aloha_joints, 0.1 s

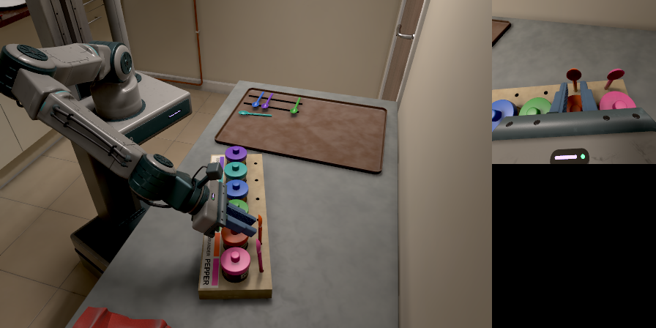R joints 64 67 62 84 -10 29 -67, 719 -176 91, 63 49 -61, 61 -79 0, 20. Torso joints 504. Base. Camera 1032 -592 679, -47 61 -63, 80 60 -1
[1.111, 1.170, 1.089, 1.473, -0.168, 0.499, -1.174, 0.18, 0.504, 0.000, 0.000, 0.000]

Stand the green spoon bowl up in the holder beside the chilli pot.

[1.149, 1.025, 1.060, 1.638, -0.138, 0.413, -1.071, 0.18, 0.504, 0.000, 0.000, 0.000]
